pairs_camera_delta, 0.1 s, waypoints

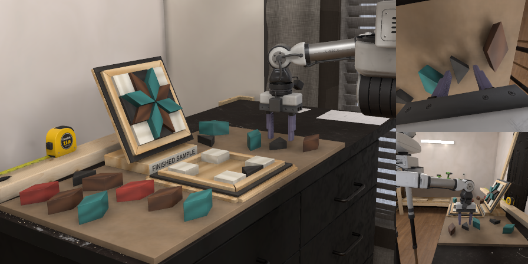R 236 9 1547, 4 97 25, 85 10 -51, 51. Base. Camera 460, -4 -97 -25

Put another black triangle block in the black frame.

position x=+0 y=+9 z=+3 rotation rx=+0.2 ry=+0.1 rz=+0.6 | base forward=+0 left=+0 turn_left=+0.0
